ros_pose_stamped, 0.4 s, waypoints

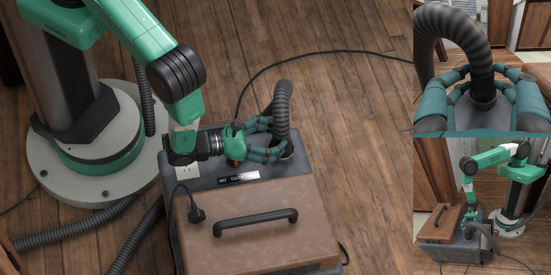R 598 69 467, 70 70 -13, 71 -70 0, 37, tips 18 -27 147, 18 27 146, -18 28 146, -18 -26 146. Camera 989 -791 1932, -31 44 -84, 83 56 -2
pose: {position: {x: 0.5984, y: 0.0692, z: 0.4666}, orientation: {x: -0.696, y: -0.288, z: -0.607, w: 0.254}}
gripper: {position: 0.0374}
thumb: {thumb_x: 0.0181, thumb_y: -0.0265, thumb_z: 0.1466}
index: {index_x: 0.0184, index_y: 0.0269, index_z: 0.1457}
middle: {middle_x: -0.0184, middle_y: 0.0284, middle_z: 0.1461}
ring: {ring_x: -0.0184, ring_y: -0.0264, ring_z: 0.1459}

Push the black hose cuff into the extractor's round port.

pose: {position: {x: 0.5984, y: 0.0692, z: 0.4586}, orientation: {x: -0.697, y: -0.284, z: -0.607, w: 0.256}}
gripper: {position: 0.0233}
thumb: {thumb_x: 0.0185, thumb_y: 0.0063, thumb_z: 0.1313}
index: {index_x: 0.0184, index_y: -0.0177, index_z: 0.1229}
middle: {middle_x: -0.0184, middle_y: -0.0171, middle_z: 0.1233}
ring: {ring_x: -0.0184, ring_y: 0.0176, ring_z: 0.1231}
